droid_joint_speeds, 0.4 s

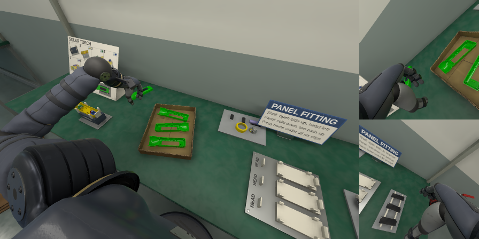R joints 35 108 -17 116 100 -66 21, 426 -442 295, 0 0 -100, 100 0 0, 96, tips 15 -12 123, 21 106 124, 4 106 125, -13 107 122, -28 104 102. L joints 139 117 -123 127 62 -80 22, 378 498 147, -1 9 -100, -98 -20 -1, 31, tips 15 -23 125, 24 -68 125, 6 -70 126, -10 -40 66, -21 -39 60. Torso joints 635. Base. Head 37 48. Camera 113 47 544, 53 40 -74, 60 -80 0

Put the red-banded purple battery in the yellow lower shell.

[0.01, 0.00, -0.01, 0.00, -0.01, 0.01, 0.00, 0.00, 0.000, 0.000, 0.000, 0.000, 0.000, 0.000, 0.000, 0.000, 0.000, 0.000, 0.000, 0.000, 0.000, 0.000, 0.000, -0.37, -0.87, -0.09, 0.03, 0.03, 0.35, 1.03, 0.73, 0.000, -0.006, 0.000, 0.000, 0.003, 0.001, 0.000, 0.009, -0.002, -0.002, 0.000, 0.000, -0.001, -0.003, 0.000, 0.003, 0.000, 0.000, 0.000, 0.00, 0.00]
